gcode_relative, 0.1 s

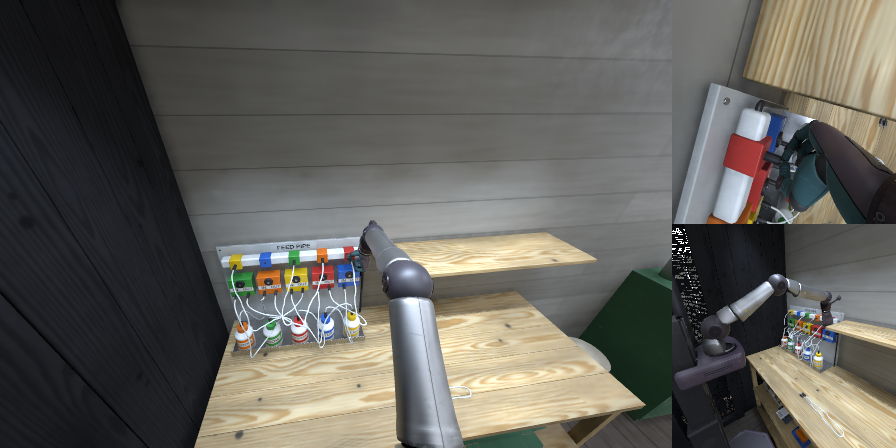R 809 -19 398, 47 68 -56, -1 -63 -77, 0, tips 16 39 106, 19 54 108, 7 45 63, -10 43 56, -22 42 51. Base. Camera 29 143 1011, 88 -11 -47, -13 -99 0

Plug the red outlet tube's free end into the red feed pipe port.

G91 G1 X-5.2 Y0.9 Z-0.9
M100 (thumb) -0.6 -0.9 1.0
